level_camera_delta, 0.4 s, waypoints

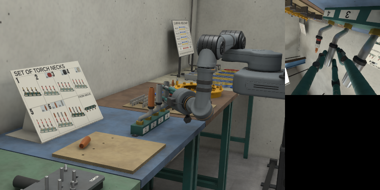R 113 332 1649, -41 -2 91, -46 87 -19, 40. Base. Camera 475, 1 21 98, 100 -3 0

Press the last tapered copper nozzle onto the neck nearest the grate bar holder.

R500498499500501500515 B500500500
